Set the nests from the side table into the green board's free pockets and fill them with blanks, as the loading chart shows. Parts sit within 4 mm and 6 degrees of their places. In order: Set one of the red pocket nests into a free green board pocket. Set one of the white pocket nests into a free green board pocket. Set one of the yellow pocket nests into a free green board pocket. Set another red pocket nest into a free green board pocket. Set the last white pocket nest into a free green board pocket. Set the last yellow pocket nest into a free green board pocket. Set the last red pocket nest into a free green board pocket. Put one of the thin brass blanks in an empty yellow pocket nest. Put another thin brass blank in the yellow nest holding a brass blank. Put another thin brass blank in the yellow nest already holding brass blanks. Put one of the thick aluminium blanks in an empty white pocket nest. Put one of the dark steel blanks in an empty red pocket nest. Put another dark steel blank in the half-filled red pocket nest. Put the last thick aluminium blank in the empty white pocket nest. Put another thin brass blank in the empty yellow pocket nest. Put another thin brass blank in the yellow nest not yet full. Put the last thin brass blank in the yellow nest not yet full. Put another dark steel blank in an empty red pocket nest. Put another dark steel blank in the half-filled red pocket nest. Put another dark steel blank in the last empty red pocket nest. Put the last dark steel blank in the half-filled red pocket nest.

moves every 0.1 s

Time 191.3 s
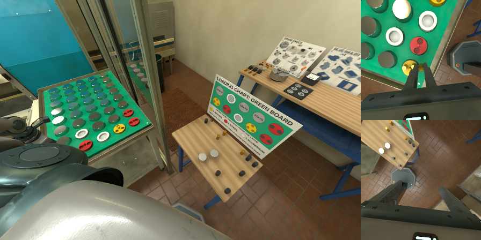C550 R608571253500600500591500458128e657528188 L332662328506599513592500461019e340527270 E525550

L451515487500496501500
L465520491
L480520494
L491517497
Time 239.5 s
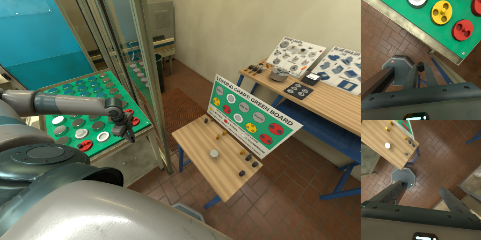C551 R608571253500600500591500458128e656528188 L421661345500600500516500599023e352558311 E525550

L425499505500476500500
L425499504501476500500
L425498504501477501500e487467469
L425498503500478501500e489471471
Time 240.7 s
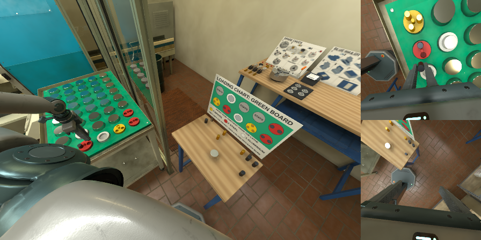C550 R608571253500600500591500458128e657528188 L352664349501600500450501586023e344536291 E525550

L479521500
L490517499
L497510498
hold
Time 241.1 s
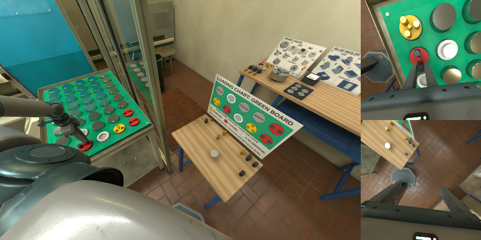C551 R608571253500600500591500458128e657528188 L347670349500600500448500586023e344539293 E525550

hold
hold
hold
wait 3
L502498499
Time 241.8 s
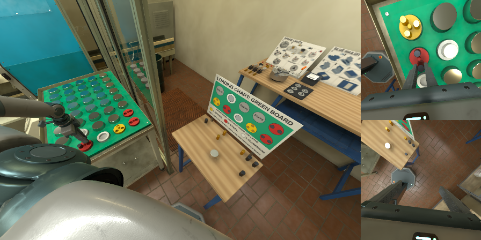C550 R608571253500600500591500458128e657528188 L347671349500600500448500586023e344539293 E525550

hold
hold
hold
L500501498
L500504498
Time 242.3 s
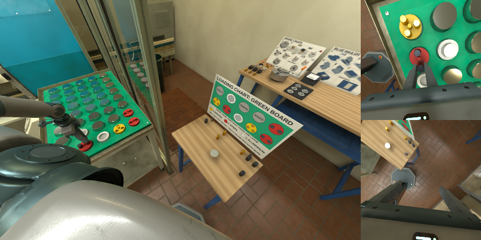C550 R608571253500600500591500458128e657528188 L347671349500600500448500586023e344539293 E525550

L500506498
L500506498
L500505498
L500505498
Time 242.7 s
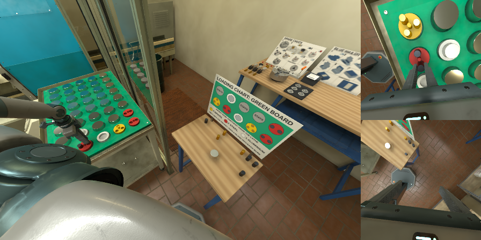C550 R608571253500600500591500458128e657528188 L347673349500600500448500586023e344540294 E525550

L501504499
L501505499
L501505499
L500506499
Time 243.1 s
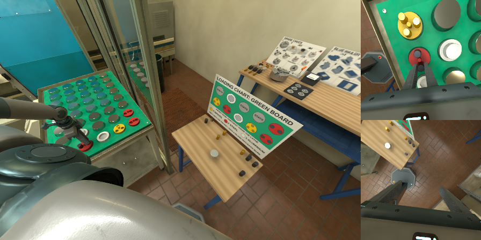C550 R608571253500600500591500458128e657528188 L347675349500600500448500586023e345542296 E525550

L500506499
L500507499
L500506498
L501505498
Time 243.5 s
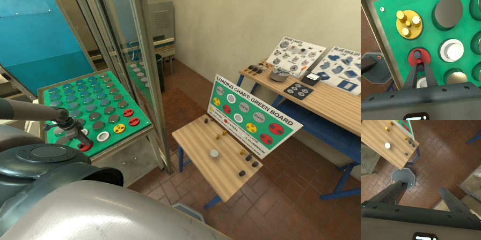C550 R608571253500600500591500458128e657528188 L347678349500600500448500586023e345543297 E525550

hold
L501501499
hold
hold
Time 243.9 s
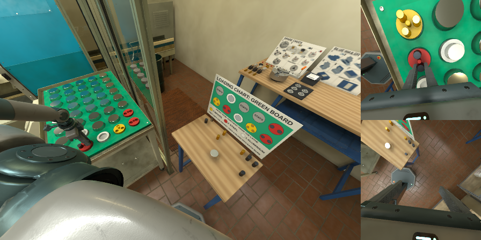C550 R608571253500600500591500458128e656528188 L347678349500600500448500586023e345544297 E525550

hold
L501501499500500499514
L501501499500500499509
L500500499
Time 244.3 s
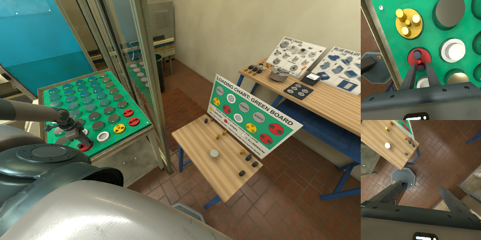C550 R608571253500600500591500458128e657528188 L347679349500600500448500586032e345544297 E525550

hold
L500496499
L500491499
L501483499
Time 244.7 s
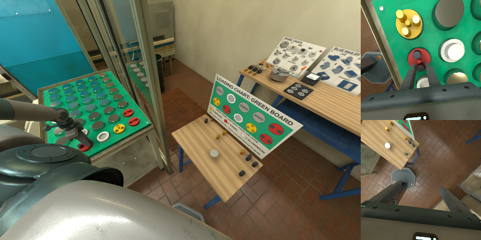C550 R608571253500600500591500458128e657528188 L347678349500600500448500586032e345544297 E525550

L501473498
L507467498
L515466498500502501500
L529472497500506501500
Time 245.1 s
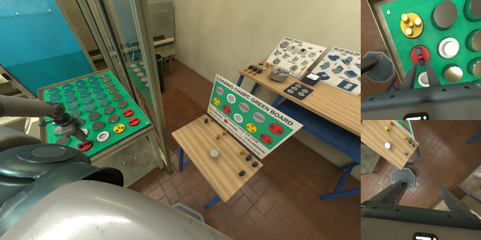C550 R608571253500600500591500458128e657528188 L349669349500600500449500586032e344538293 E525550

L542479496500513501500e499494495
L552487495499518501500e500500500
L557492495499523502500e501506505
L558496496499524502532
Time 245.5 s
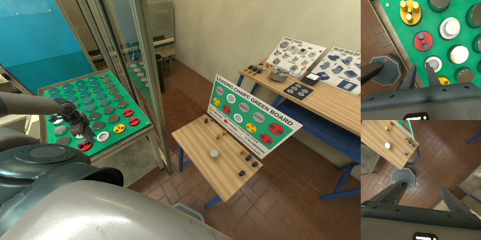C550 R608571253500600500591500458128e656528188 L366664348498600499467500595032e344537292 E525550

L557498496500525502500
L555498496500525502500
L554499496500525502500
L552499497500525502500
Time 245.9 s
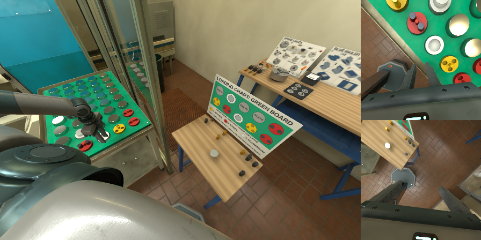C550 R608571253500600500591500458128e656528188 L381664347496600500491500600032e345541296 E525550

L551499498500526502500
L550499498500526502500
L549499498500526502500
L549499498500525502500
